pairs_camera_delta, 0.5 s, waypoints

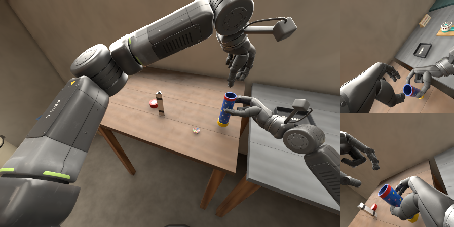R 224 -27 513, -88 -7 46, 38 -68 63, 33, tips 15 22 124, 23 70 125, 6 70 125, -10 43 56, -22 42 51. L 212 -110 434, 7 70 71, -75 51 -43, 40, tips 15 -19 125, 23 -74 126, 6 -75 125, -10 -40 66, -21 -39 59. Base. Head 23 36. Camera 483, -7 -70 -71

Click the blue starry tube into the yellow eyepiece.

R: position x=-19 y=+34 z=-42 rotation rx=+0.2 ry=+0.0 rz=+0.0 grip=-15 thumb thumb_x=+1 thumb_y=+15 thumb_z=-4 index index_x=-1 index_y=-8 index_z=-1 middle middle_x=+0 middle_y=-7 middle_z=-2 ring ring_x=+0 ring_y=+0 ring_z=+0 little little_x=+0 little_y=+0 little_z=+0 | L: position x=-50 y=-6 z=+20 rotation rx=-0.4 ry=-3.8 rz=-3.6 grip=+1 thumb thumb_x=+0 thumb_y=+0 thumb_z=+0 index index_x=+0 index_y=+0 index_z=+0 middle middle_x=+0 middle_y=+0 middle_z=+0 ring ring_x=+0 ring_y=+0 ring_z=-1 little little_x=+0 little_y=+0 little_z=+0 | base forward=+0 left=+0 turn_left=+0.0
